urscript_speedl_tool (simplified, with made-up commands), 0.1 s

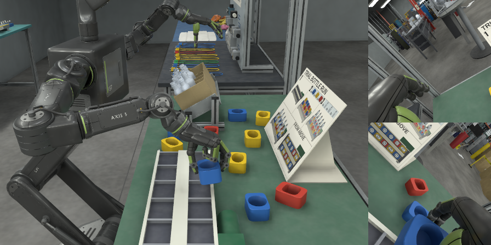R 57 512 890, 13 99 -10, 99 -13 6, 53, tips 15 12 124, 23 80 125, 6 80 126, -10 43 56, -22 42 51. L 99 317 1652, 31 95 4, -94 31 -12, 96, tips 15 12 123, 21 -106 124, 4 -106 125, -13 -107 122, -28 -104 102. Base. Camera 654, -1 39 92, 100 2 0

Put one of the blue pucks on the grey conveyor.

right: speedl(in_tool([0.021, -0.074, 0.055, 0.36, 0.32, 0.21]), a=5)
right: rq_move(152)
right: set_thumb([0.000, 0.000, 0.000])
right: set_index([0.000, 0.000, 0.000])
right: set_middle([0.000, 0.000, 0.000])
right: set_ring([0.000, 0.000, 0.000])
right: set_little([0.000, 0.000, 0.000])
left: speedl(in_tool([0.000, 0.000, 0.000, 0.00, 0.00, 0.00]), a=5)
left: rq_move(0)
left: set_thumb([0.000, 0.000, 0.000])
left: set_index([0.000, 0.000, 0.000])
left: set_middle([0.000, 0.000, 0.000])
left: set_ring([0.000, 0.000, 0.000])
left: set_little([0.000, 0.000, 0.000])
set_base([0.000, 0.000, 0.00])
